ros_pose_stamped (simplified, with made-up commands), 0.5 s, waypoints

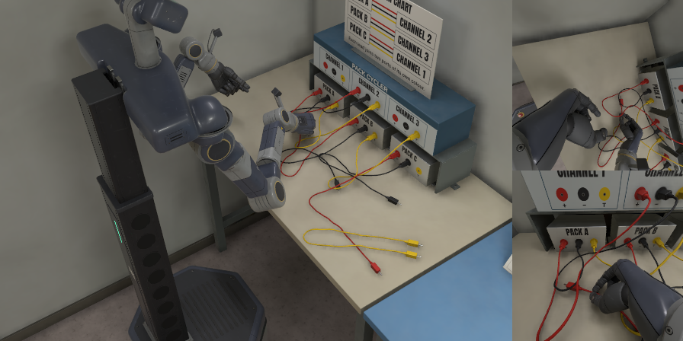R 557 90 874, 19 56 -81, 95 -32 0, 0, tips 17 39 123, 17 54 124, 7 45 64, -10 43 57, -22 42 52. L 419 211 1029, 52 -73 -43, -18 -59 78, 13, tips 15 -27 124, 15 -67 125, 7 -44 74, -10 -40 66, -21 -39 60. Base. Camera -382 -1312 2266, 34 64 -69, 85 -52 -6
right_pose: {position: {x: 0.5571, y: 0.0900, z: 0.8744}, orientation: {x: -0.774, y: -0.553, z: -0.250, w: 0.181}}
right_gripper: {position: 0.0000}
right_thumb: {thumb_x: 0.0166, thumb_y: 0.0391, thumb_z: 0.1232}
right_index: {index_x: 0.0165, index_y: 0.0537, index_z: 0.1240}
right_middle: {middle_x: 0.0069, middle_y: 0.0446, middle_z: 0.0637}
right_ring: {ring_x: -0.0101, ring_y: 0.0430, ring_z: 0.0566}
right_little: {little_x: -0.0221, little_y: 0.0416, little_z: 0.0516}
left_pose: {position: {x: 0.4187, y: 0.2115, z: 1.0293}, orientation: {x: 0.846, y: 0.043, z: 0.286, w: 0.448}}
left_gripper: {position: 0.0133}
left_thumb: {thumb_x: 0.0148, thumb_y: -0.0270, thumb_z: 0.1244}
left_index: {index_x: 0.0154, index_y: -0.0671, index_z: 0.1251}
left_middle: {middle_x: 0.0067, middle_y: -0.0436, middle_z: 0.0743}
left_ring: {ring_x: -0.0099, ring_y: -0.0403, ring_z: 0.0662}
left_little: {little_x: -0.0209, little_y: -0.0395, little_z: 0.0596}
base: {forward: 0.0000, left: 0.0000, turn_left: 0.000}

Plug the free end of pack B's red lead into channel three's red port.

right_pose: {position: {x: 0.5512, y: 0.0784, z: 0.8752}, orientation: {x: -0.774, y: -0.553, z: -0.250, w: 0.181}}
right_thumb: {thumb_x: 0.0156, thumb_y: 0.0428, thumb_z: 0.1222}
right_index: {index_x: 0.0166, index_y: 0.0503, index_z: 0.1230}
right_middle: {middle_x: 0.0068, middle_y: 0.0446, middle_z: 0.0630}
right_ring: {ring_x: -0.0098, ring_y: 0.0432, ring_z: 0.0559}
right_little: {little_x: -0.0210, little_y: 0.0408, little_z: 0.0514}
left_pose: {position: {x: 0.4187, y: 0.2114, z: 1.0294}, orientation: {x: 0.846, y: 0.043, z: 0.286, w: 0.448}}
left_gripper: {position: 0.0139}
left_thumb: {thumb_x: 0.0149, thumb_y: -0.0270, thumb_z: 0.1243}
left_index: {index_x: 0.0152, index_y: -0.0675, index_z: 0.1250}
left_middle: {middle_x: 0.0066, middle_y: -0.0437, middle_z: 0.0745}
left_ring: {ring_x: -0.0099, ring_y: -0.0401, ring_z: 0.0659}
left_little: {little_x: -0.0206, little_y: -0.0395, little_z: 0.0597}
base: {forward: 0.0000, left: -0.0001, turn_left: 0.000}
